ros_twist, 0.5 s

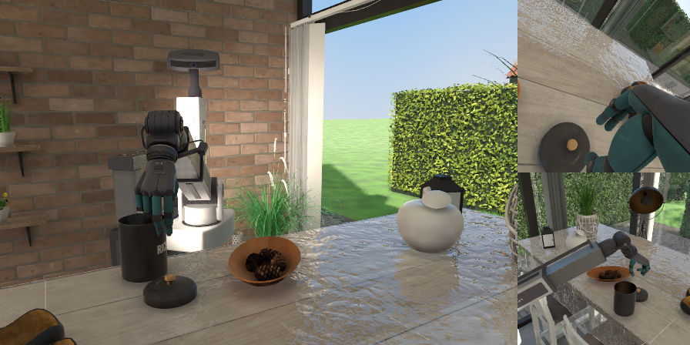R 309 -713 1263, 0 2 -100, 34 -94 -2, 39, tips 15 19 122, 24 73 123, 6 73 123, -9 31 78, -19 32 71. Camera 702 -1371 1494, -28 95 -16, 96 28 0

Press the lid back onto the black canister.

twist: {linear: {x: 0.014, y: -0.009, z: -0.108}, angular: {x: -0.01, y: 0.01, z: 0.02}}
gripper: {position: 0.038}
thumb: {thumb_x: 0.000, thumb_y: 0.013, thumb_z: -0.001}
index: {index_x: 0.000, index_y: 0.000, index_z: 0.000}
middle: {middle_x: 0.000, middle_y: -0.004, middle_z: -0.001}
ring: {ring_x: 0.000, ring_y: 0.000, ring_z: 0.000}
little: {little_x: 0.000, little_y: 0.000, little_z: 0.000}
